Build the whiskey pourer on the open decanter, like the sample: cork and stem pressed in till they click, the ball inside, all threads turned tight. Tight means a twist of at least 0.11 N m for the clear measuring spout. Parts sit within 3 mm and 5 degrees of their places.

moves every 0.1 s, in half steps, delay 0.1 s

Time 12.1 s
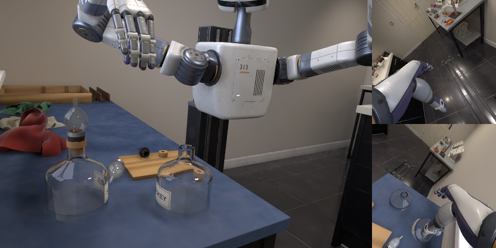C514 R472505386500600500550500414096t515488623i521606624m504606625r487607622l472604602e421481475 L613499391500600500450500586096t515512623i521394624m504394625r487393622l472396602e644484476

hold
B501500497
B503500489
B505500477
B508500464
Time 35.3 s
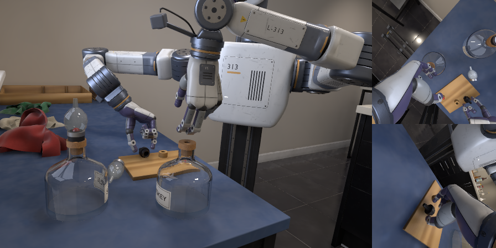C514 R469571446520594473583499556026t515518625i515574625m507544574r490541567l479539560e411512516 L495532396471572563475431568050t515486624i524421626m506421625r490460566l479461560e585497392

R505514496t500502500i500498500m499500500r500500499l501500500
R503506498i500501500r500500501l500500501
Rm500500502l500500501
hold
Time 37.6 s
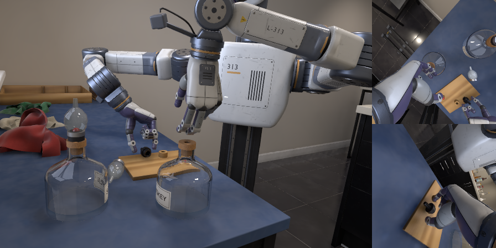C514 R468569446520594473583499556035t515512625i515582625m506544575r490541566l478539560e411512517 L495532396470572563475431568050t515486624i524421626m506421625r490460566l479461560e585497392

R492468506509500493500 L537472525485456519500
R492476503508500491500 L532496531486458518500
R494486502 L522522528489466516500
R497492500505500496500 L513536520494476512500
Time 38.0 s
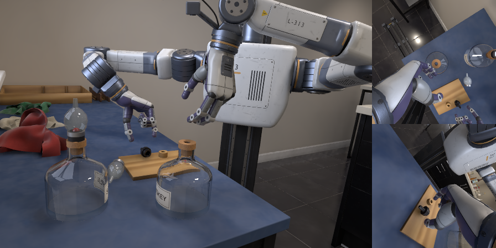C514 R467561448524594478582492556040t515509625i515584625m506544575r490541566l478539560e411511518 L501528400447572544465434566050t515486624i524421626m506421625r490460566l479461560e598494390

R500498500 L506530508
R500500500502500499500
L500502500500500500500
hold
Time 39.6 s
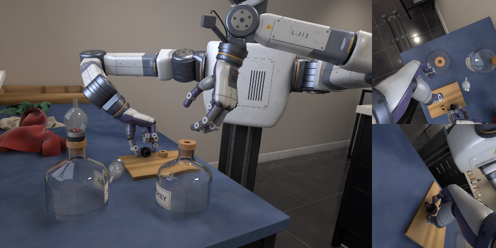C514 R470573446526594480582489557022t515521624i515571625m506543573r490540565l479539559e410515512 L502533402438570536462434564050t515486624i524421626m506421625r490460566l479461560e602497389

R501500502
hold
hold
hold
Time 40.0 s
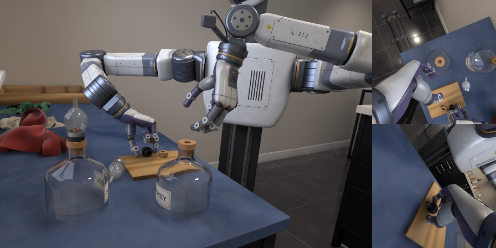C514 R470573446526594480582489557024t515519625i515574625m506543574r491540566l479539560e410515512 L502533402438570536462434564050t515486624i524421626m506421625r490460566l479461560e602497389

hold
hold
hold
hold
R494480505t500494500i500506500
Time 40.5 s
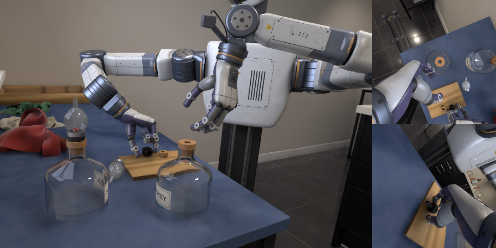C514 R470573446526594480582489557024t515519625i515574625m506543574r491540566l479539560e410515512 L502533402438570536462434564050t515486624i524421626m506421625r490460566l479461560e602497389

R488458507502500499500t500490500i500510500 L499498498
R482442509504502492500 L496486498499510496500
R481442508511502484500 L493478501499518493500
R482460503512500483500 L490492500499520493500
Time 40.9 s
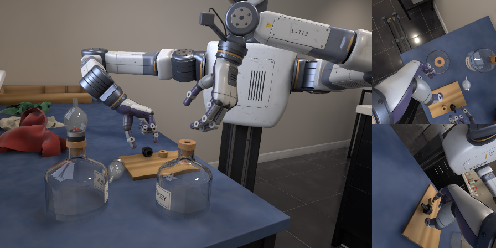C514 R468565447529594481582485556038t515511625i515583625m506543574r491540566l479539560e410513514 L502531402441571538464434566050t515486624i524421626m506421625r490460566l479461560e601497390

R488480501512500486500 L492512499501518494500
L496516498
R500500500
R500500500500500500500
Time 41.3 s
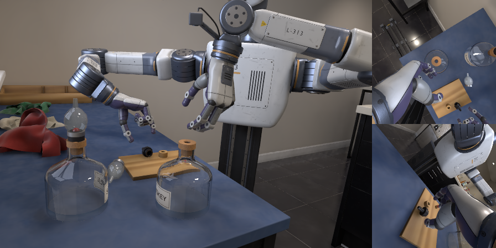C514 R466561448537592487580475554039t515510625i515584625m506543574r491540566l479539560e410513514 L501532402448573544468435569050t515486624i524421626m506421625r490460566l479461560e599497390

hold
hold
hold
hold
L500500500500502500500
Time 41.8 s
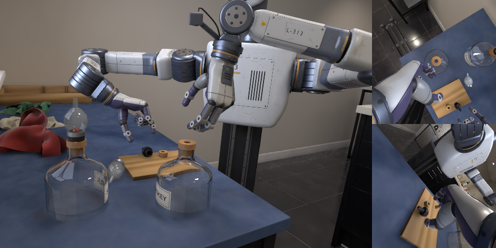C514 R466561448537592487580475554039t515510625i515584625m506543574r491540566l479539560e410513514 L501532402447573544468435569050t515486624i524421626m506421625r490460566l479461560e599497390

R503510500t500506500i500495500
R510524497
R516538495i500495500
R518542494t500504500i500495500
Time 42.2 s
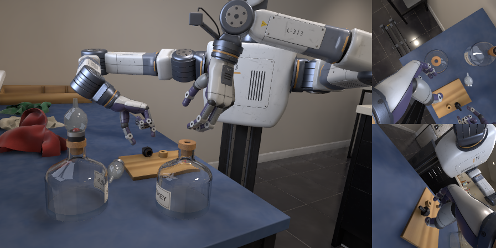C514 R468564447537592487580475554032t515515625i515580625m506543574r491540566l479539560e410513514 L501532402448573544469435569050t515486624i524421626m506421625r490460566l479461560e599497390

R515542496i500495500
R515534496t500503500
R510528497i500497500
R508518497t500504499i500496499m500500497r499500498l500500498
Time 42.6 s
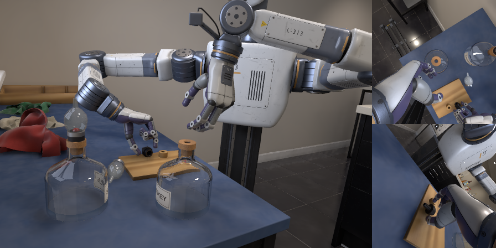C514 R471572447537592487580475554026t515518625i515575625m506543574r491540566l479539560e410516511 L501532402448573544469435569050t515486624i524421626m506421625r490460566l479461560e599497390

R503510498t500502500i500498500m500500499r499500500l501500500
Rt500501500i500501500m500500501
R503506500r500500501l500500501
hold
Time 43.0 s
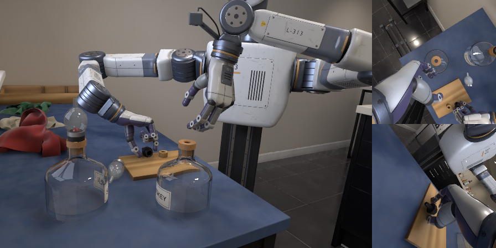C514 R471573446536592487580476554024t515520624i516573625m506543574r490540566l479539559e410517510 L501532402448573544469435570050t515486624i524421626m506421625r490460566l479461560e599497390

hold
hold
hold
hold
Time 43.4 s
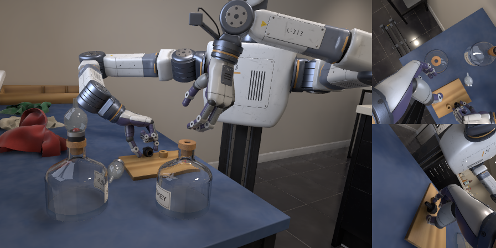C514 R471573446536592486581476554024t515520624i516574625m506543574r490540566l478539560e410517510 L501532402448573544469435569050t515486624i524421626m506421625r490460566l479461560e599497390

hold
hold
hold
hold
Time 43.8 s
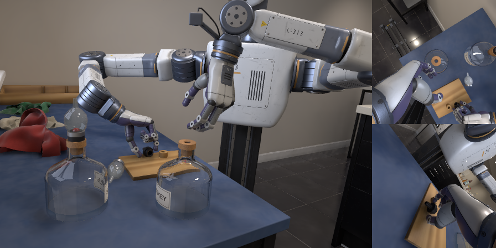C514 R471573446536592486581476554024t515520624i516574625m506543574r490540566l478539560e410517510 L501532402448573544469435569050t515486624i524421626m506421625r490460566l479461560e599497390

hold
hold
Rt500500501
hold
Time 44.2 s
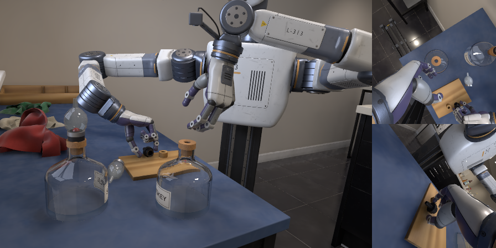C514 R471573446536592486581476554024t515520624i516574625m506543574r490540566l478539560e410517510 L501532402448573544469435569050t515486624i524421626m506421625r490460566l479461560e599497390

Rt500509500i499491500
R506506501t500512500i499489500
Ri500489500
Rt501505499i501496499m500500499
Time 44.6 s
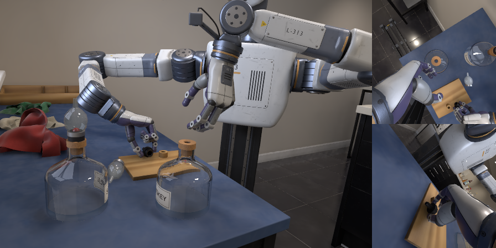C514 R471573446536592486581476554016t514525625i514568626m506543574r490540566l478539560e410517510 L501532402448573544469435569050t515486624i524421626m506421625r490460566l479461560e599497390

Rt502511497i502491497m500500497r500500497l501500498
Rt502517495i502486495
R503502500t503518495m500500497r500500497l501500497
R501498502t503518495i502486496m500500497r500500497
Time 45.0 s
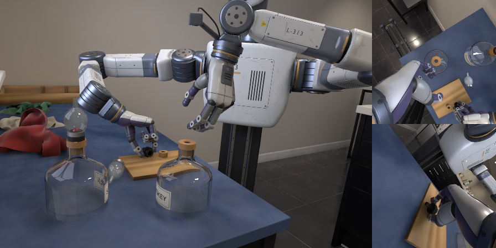C514 R471573446536592486581476554015t514525625i515567625m506543572r490540564l479539558e410517510 L501532402448573544469435569050t515486624i524421626m506421625r490460566l479461560e599497390

R501486502m500500497l501500497
R501466502499498498500t501513497i501489497m500500497r500500497
R505448494489498496500t500508499i500493499m500500497l500500498
R512434476470498490500m500500497r500501497l500500498
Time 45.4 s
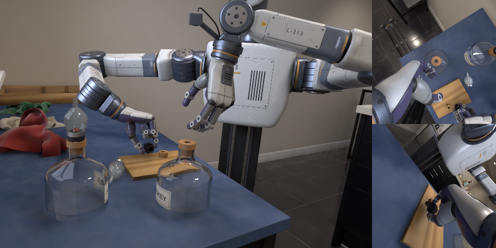C514 R472569446538592486580476555015t515526624i515568625m506544568r490540560l479539555e410516510 L501532402448573544469435569050t515486624i524421626m506421625r490460566l479461560e599497390

R523430454452498487500t501509498i502491498m500500497l500501498
R533434439441496485500t501511497i502489497r500501498
R541440425436496486500t501513497i502487497m500501498r500501498l500501499
R546448419435498487500t501515496i502486496l500501499
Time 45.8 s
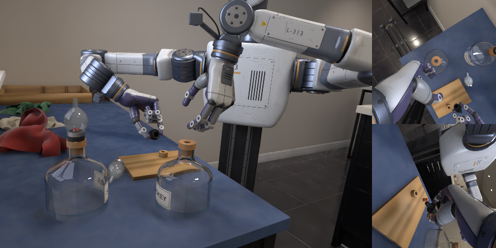C514 R477555436545579458577489563015t515526625i515568625m506544564r490541558l479540552e410514513 L501532402448573544469435569050t515486624i524421626m506421625r490460566l479461560e599497390

R546458419436500489500t501516496i502485496r500501499e497504477
R542468424441502493500t501517496i502484496m500501499r499501499l500501499e497502477
R537480433451504495500
R531494445462504497500t502516496r500501499
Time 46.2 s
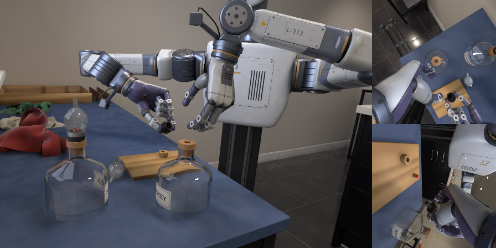C514 R486546419549552430577511563015t515526624i515568625m506545563r490542556l478541551e410515508 L501532402448573544469435569050t515486624i524421626m506421625r490460566l479461560e599497390

R524502459470504498500
R511502479
Rt501514496i502485496
R500500500t500509498i501490498
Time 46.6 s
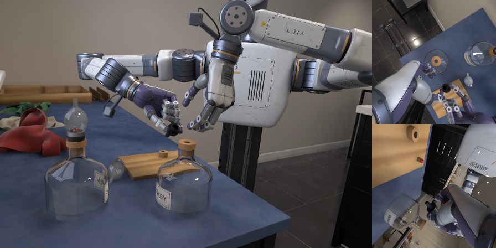C514 R490545411548539422578521559015t515526625i515568626m506545563r490543556l478542551e410517504 L501532402448573544469435569050t515486624i524421626m506421625r490460566l479461560e599497390

Rt500507498i501492498
Rm500499501r500500501
Rl500500501
Ri501493498 L497504502499500498500t500490500i500510500m500509500
L487516513498500497500t500488500i500512500m500512500
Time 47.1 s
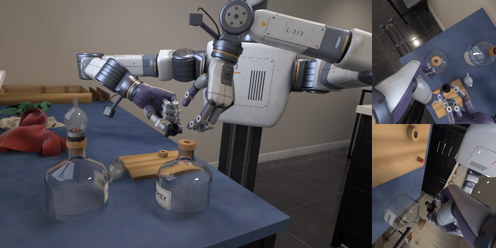C514 R490545411548539422578521559016t515525624i515567625m506545563r490543556l478542551e410517504 L501532402448573544469435569050t515486624i524421626m506421625r490460566l479461560e599497390

L478526520496500495500t500498500i500501500m500501500
L473530524495500494500t500496499i500502499m500502499r500499498l500499498
L473528521495500494500t500497500i500503500m500503500r500499500l501500500
L479526519496500495500t500496500m500505500r500500501
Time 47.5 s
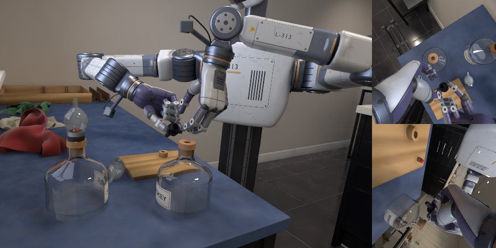C514 R490545411548539422578520559016t515525624i515568625m506544564r490543557l478542552e410517504 L497537405450575543467438571036t515479624i524428625m506427625r490460565l478461559e593497390

L484522515498500497500t500501500i500499500m500499500l500500501
L489516511t500496499i500502499m500502499r500500499l500500499
L494510505t500499500i500502500m500501500r500500499l500499500
Lt500496500i500504500m500503500r500500498l500500499
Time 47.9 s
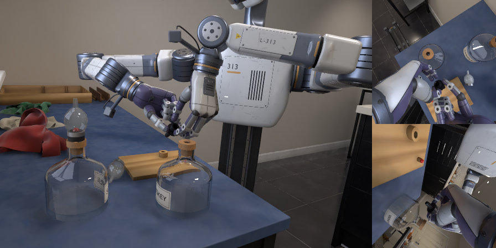C514 R490545411548539422578520559016t515525624i515568625m506544564r490543557l478542552e410517504 L494541408452578541465440572029t515475624i524431625m506431625r490460566l479461559e588498391

Lt500498500r500500498l500500498
Lt500500501i500499500m500500501r500500501l500500501
L498500501t500501500
Lt500498500i500503500m500503500e501490502
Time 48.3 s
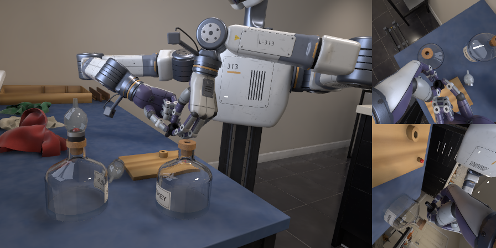C514 R490545411548539422578521559016t515525624i515568625m506544564r490543557l478542552e410517504 L493542408452578541465440572023t515472624i524435625m506433625r490460564l478461558e588498391

Lt500495500i500505500m500506500
L502500499500498503500i500505500m500506500
Lt500496500i500504500m500501500
Lt500495498i499502499m500503498l500500499
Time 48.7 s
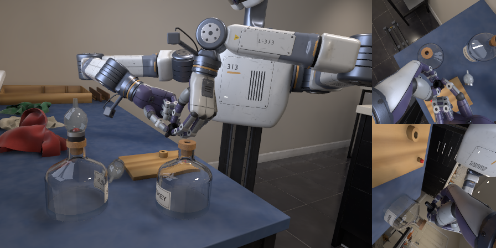C514 R490545411548539422578520559016t515525624i515568625m506544564r490543557l478542552e410517504 L493542409451577541465440572019t515471625i524437626m506436626r490460566l478461560e588497391

Lt501488496i499504498m500506497r500500497l500500497
Lt501485495i499506498m500507497l501500497
Li499507498r500500497
Lm499506498r500500497l501499498
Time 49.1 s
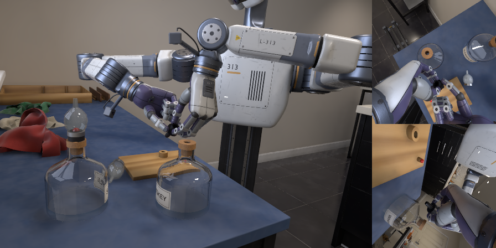C514 R490545411548539422578520559016t515525624i515568625m506544564r490543557l478542552e410517504 L493542409451577541465440572016t515469624i524438625m507438625r490460564l478461558e589497391

Li499508498l501500498
Lt502486496r500500497l500500498
Lt502485496r500500497l500500498
Rt501505499i501495499 Lt502485495m500506497l500500498
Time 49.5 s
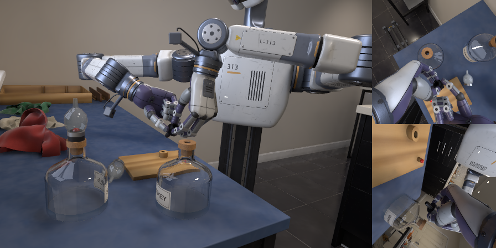C514 R490545411548539422578520559016t515525624i515568625m506544564r490543557l478542552e410517504 L493542409451577541465440572015t515469624i524438625m506439625r490460561l479460555e589497391

R500500500499500498500t500501500i500499500 Lt502484495i498508497r500499497l500499498
R496496505500500500500t500498500i500502500 L503494498499500498500l500499498
R486490521501500502500t500496500i500504500 L511480489496502495500
R476482534505500504500t500492500i500508500m500500502r500499501l500499501 L516466475487504490500
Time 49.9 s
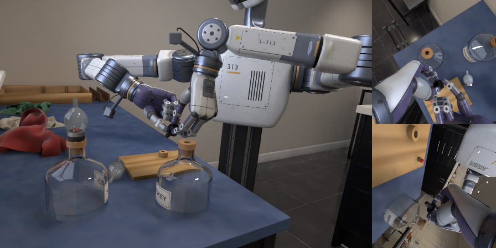C514 R490545411548539422579520559017t515524624i515569625m506544564r490543557l478542552e410517504 L493542408451577541465440572015t515468624i524438625m506439625r490459557l478459552e589497391

R469480535513500507500t500482500i500517500m500499505r500498503l501498504 L514460459473508478500m500506498r500499499l500499499
R465482530521500511500t500485500m500499507r500497504l500500503 L510460447460514468500
R460484526525502513500m500499507r500499507l501499504 L507462437455518459500
R460486523524502512500m500500505l501499504 L505464435454518457500r499498499
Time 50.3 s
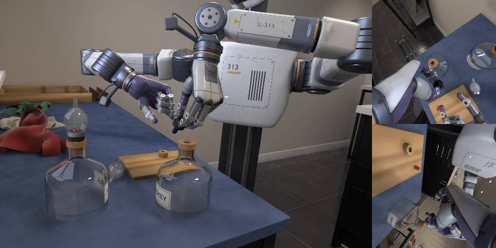C514 R483541419546549426577519560042t515508625i515586625m506543570r490540561l478541555e410513511 L497534399468591526463462585015t515468624i524438625m506439625r490458556l478458551e583485395

R466486519521500511500 L505470441458516459500
R474488515519500511500m500501502r500500502l500500502 L503478452465514464500
R482492509515500509500l500500501 L501492466472512471500
R489496506512500506500m500500501 L501498479481508479500
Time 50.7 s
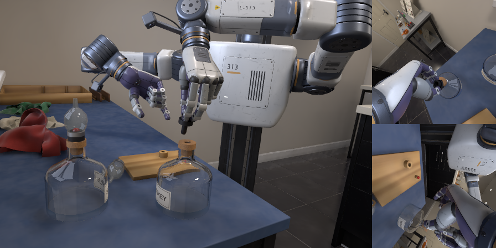C514 R477539423541562433577516562044t515506624i515587625m506543573r490540565l479539559e410512512 L499529388493600505466493594015t515468624i524438625m506439625r490457555l478458551e576478400

L500502490489504489500
L500500497
hold
hold
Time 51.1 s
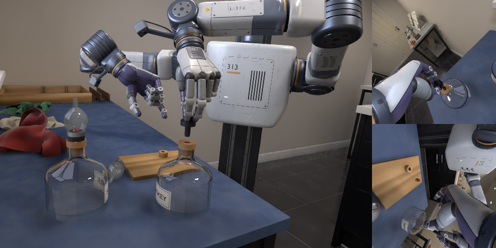C514 R476539424540566436576515563044t515506624i515587625m506544574r490540566l479539559e410512510 L499529385503600496470505595015t515468624i524438625m506439625r490457555l478458551e573477402

L501508502
L504516502
L505522504
L504520502e503502498
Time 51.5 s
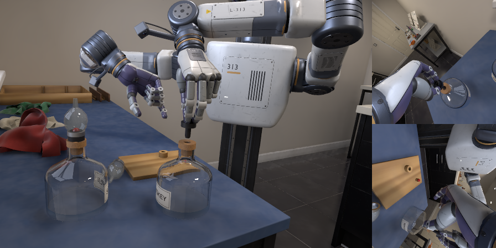C514 R476539424540566436576515563044t515506624i515587625m506544574r490540566l479539559e410512510 L500530385502600496470505595015t515468624i524438625m506439625r490457555l478458551e573477401

L501516502
L500512500
L498510501
L500506500
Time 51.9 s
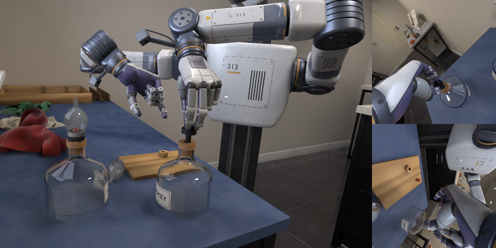C514 R476539424540566436576515563044t515506624i515587625m506544574r490540566l479539559e410512510 L500534385502600496469505595015t515468624i524438625m506439625r490457555l478458551e573478401

L500504500
hold
L500500500
hold
